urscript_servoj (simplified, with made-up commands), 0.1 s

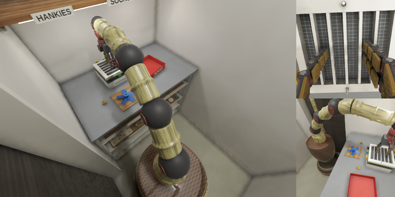R joints 10 42 10 47 0 81 -101, 793 -135 928, 0 0 -100, -100 -1 0, 71. Torso joints 29. Base. Camera 36 142 1512, 45 -39 -80, -65 -76 0
servoj([0.1772, 0.7348, 0.1669, 0.8205, 0.0031, 1.4087, -1.7633])
rq_move(118)
set_torso([0.029])
set_base([0.000, 0.000, 0.0000])

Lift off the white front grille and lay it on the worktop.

servoj([0.1775, 0.7336, 0.1703, 0.8245, 0.0031, 1.4029, -1.7636])
set_base([0.000, 0.000, -0.0001])
